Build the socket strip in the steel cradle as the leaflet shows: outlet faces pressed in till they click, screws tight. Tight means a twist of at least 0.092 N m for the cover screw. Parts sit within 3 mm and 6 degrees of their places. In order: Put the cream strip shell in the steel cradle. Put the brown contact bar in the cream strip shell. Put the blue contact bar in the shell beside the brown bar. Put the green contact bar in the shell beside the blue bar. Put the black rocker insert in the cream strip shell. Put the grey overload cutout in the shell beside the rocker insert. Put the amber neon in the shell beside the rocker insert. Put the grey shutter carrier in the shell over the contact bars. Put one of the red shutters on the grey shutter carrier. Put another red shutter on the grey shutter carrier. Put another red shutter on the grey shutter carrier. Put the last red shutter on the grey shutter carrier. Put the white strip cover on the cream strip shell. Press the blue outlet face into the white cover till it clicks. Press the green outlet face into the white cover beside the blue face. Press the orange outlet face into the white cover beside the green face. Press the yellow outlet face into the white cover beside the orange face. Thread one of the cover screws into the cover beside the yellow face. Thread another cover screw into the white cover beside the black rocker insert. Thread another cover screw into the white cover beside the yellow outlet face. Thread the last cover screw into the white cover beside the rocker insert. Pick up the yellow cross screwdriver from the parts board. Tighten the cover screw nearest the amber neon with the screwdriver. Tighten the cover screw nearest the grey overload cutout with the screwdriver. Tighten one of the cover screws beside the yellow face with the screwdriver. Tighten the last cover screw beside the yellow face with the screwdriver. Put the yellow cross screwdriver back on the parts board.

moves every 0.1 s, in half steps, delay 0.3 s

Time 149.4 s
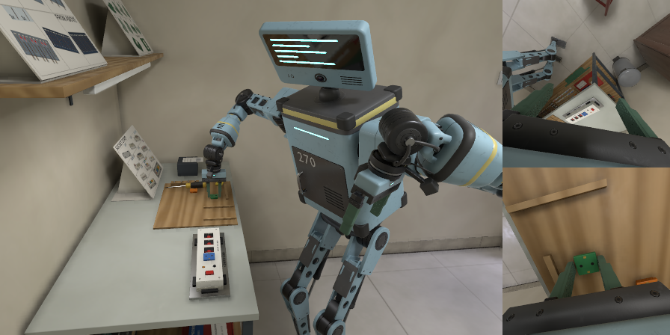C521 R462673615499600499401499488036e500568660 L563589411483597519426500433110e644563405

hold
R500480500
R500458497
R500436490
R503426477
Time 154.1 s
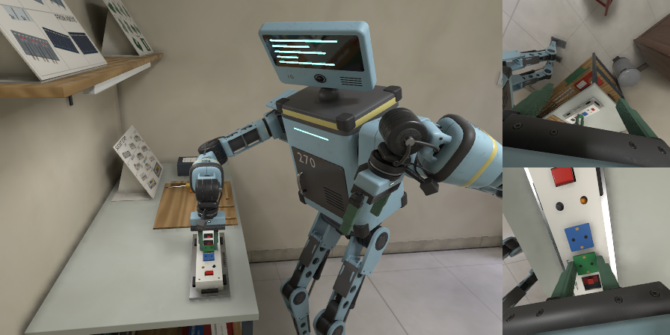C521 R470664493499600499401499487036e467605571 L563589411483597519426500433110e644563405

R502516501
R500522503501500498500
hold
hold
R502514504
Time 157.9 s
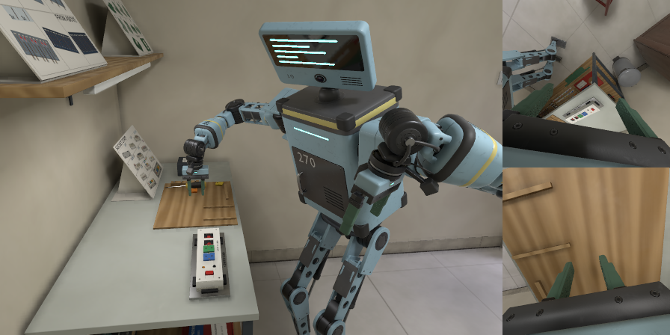C521 R443661598499600499401499487045e490576653 L563589411483597519426500433110e644563405

R475502595
R477502586
R483502566
R489500542
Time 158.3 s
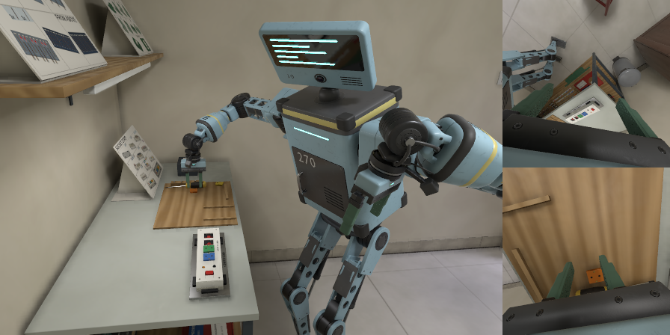C521 R437662620499600499401499486045e496570657 L563589411483597519426500433110e644563405

R497500520
R499500507
hold
hold
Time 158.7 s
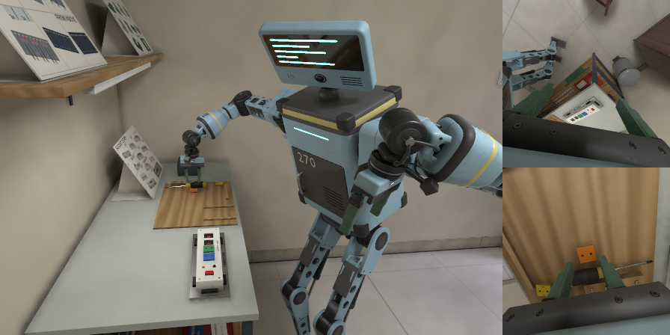C521 R435662631499600499401499486045e497569658 L563589411483597519426500433110e644563405

R500514497
R500528497
R498540499
R500546500
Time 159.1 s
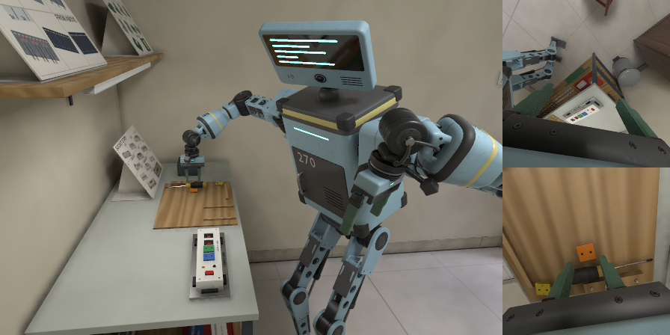C521 R434663631499600499401499487045e497569658 L563589411483597519426500433110e644563405

R500538500
R500526500
R500512500
R500504500
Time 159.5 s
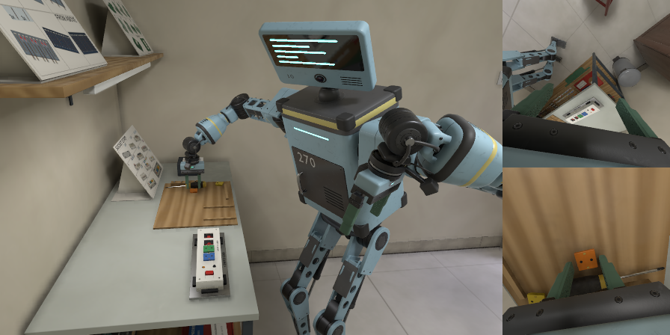C521 R434672631499600499401499486045e494573656 L563589411483597519426500433110e644563405

hold
R500500500500500500460
R500500500500500500460
R500500500500500500460
R500500500500500500490
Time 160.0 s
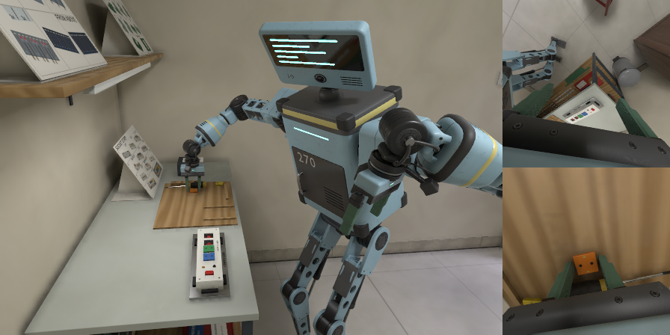C521 R434673631499600499401499486045e494574656 L563589411483597519426500433110e644563405

R500500500500500500490
R500500500500500500490
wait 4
R500480500
R501458498
R502436491
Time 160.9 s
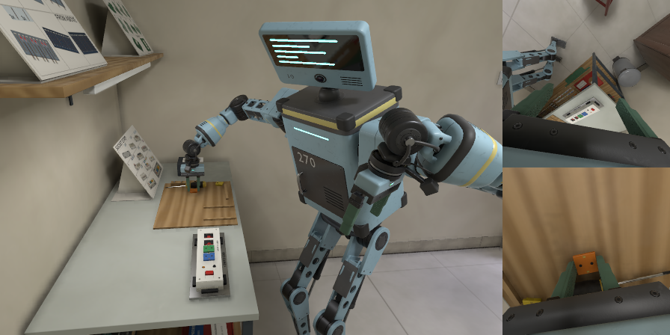C521 R434673631499600499401499486036e494574656 L563589411483597519426500433110e644563405

R505428478
R514450447
R522480418
R525498402499500502500
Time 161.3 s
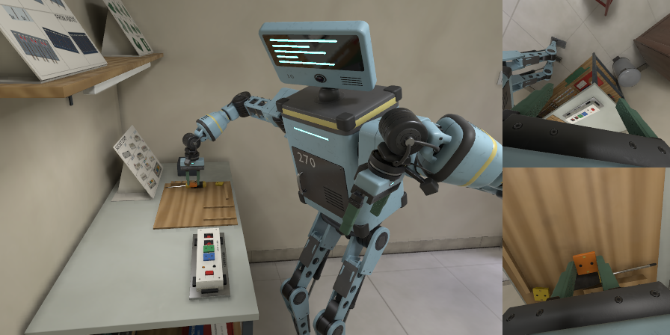C521 R435661628499600499401499487036e497569658 L563589411483597519426500433110e644563405

R525502399
R528504402
R526502400497500500500
R526502400
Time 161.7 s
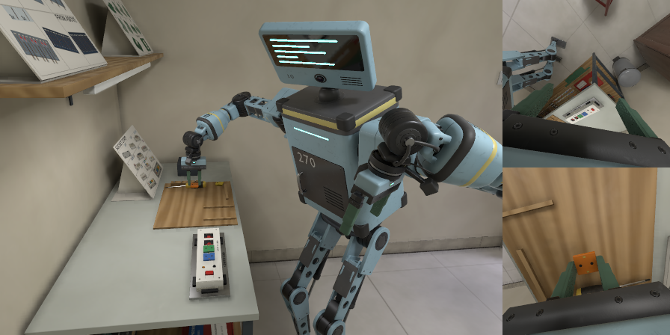C521 R440658608498600498401498487036e494571656 L563589411483597519426500433110e644563405

R526502400499500502500e462530467
R526504400499500502500
R523502401496500502500
R528504402
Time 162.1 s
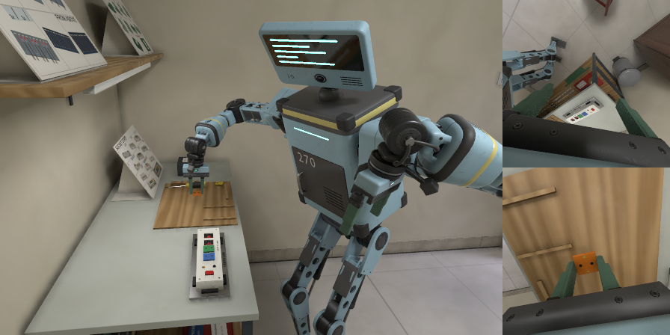C521 R447659586498600497401497487036e487579650 L563589411483597519426500433110e644563405

R528504402499500502500
R526504400499500502500
R526502400e460534429
R526502400497500500500e462530423
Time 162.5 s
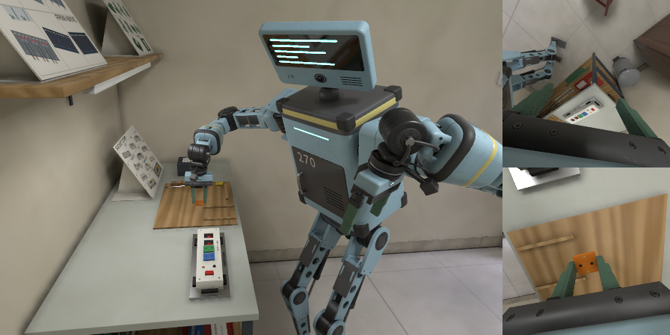C521 R452659564497600496401496487036e477587638 L563589411483597519426500433110e644563405

R526502400
R528504402499500502500
R526502400497500503500
R526502400
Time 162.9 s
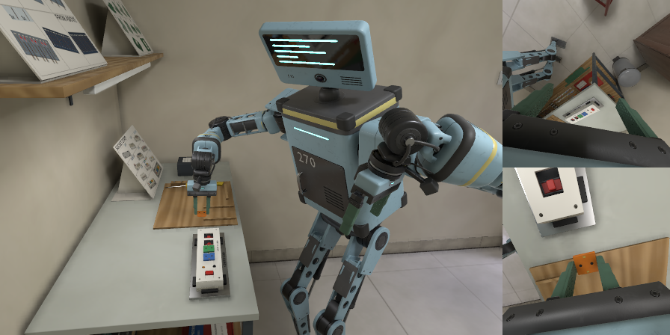C521 R459660542496600495401496487036e469595621 L563589411484597519426500433110e644563405

R525502402499502502500
R526502408
R524502416497500500500
R516502436
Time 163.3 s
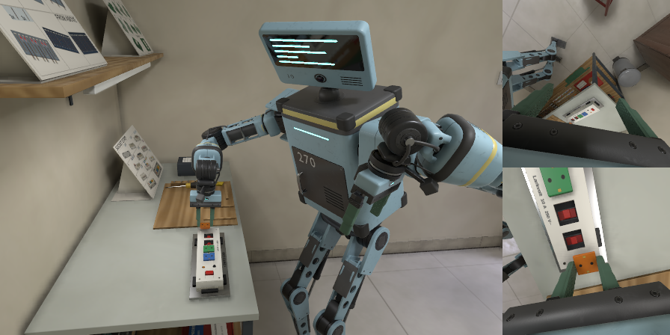C521 R464660519495600494401494487036e465602601 L563589411484597519426500433110e644563405

R511500458
R506500479499500502500
hold
hold
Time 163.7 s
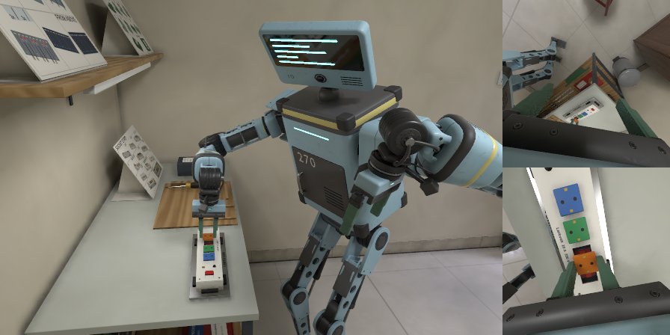C521 R468660505495600493401494488036e465604587 L563589411483597519426500433110e644563405

hold
R498506499
R498512499
R500512500
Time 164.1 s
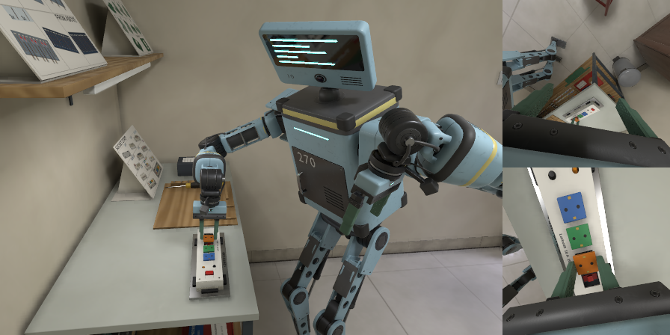C521 R469661504494600492401493488036e465605586 L563589411483597519426500433110e644563405

R500510500
R503506503
R505502507501500498500
R503502505507500495500
